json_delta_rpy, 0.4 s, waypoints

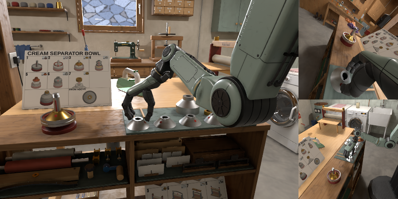R 589 -47 906, 0 1 -100, 77 64 0, 49, tips 20 22 148, 27 90 149, 6 91 150, -16 92 146. Camera -19 345 1199, 77 -56 -30, -58 -81 2

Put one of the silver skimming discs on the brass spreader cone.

{"arm": {"position": {"x": 0.0, "y": 0.0, "z": -2.6}, "rotation": {"roll": -0.1, "pitch": -0.1, "yaw": 0.0}, "grip": 0.42, "thumb": {"thumb_x": 4.0, "thumb_y": 2.6, "thumb_z": 0.7}, "index": {"index_x": 0.0, "index_y": -0.5, "index_z": 0.0}, "middle": {"middle_x": 0.0, "middle_y": -0.7, "middle_z": 0.0}, "ring": {"ring_x": 0.0, "ring_y": 1.2, "ring_z": -0.1}}}
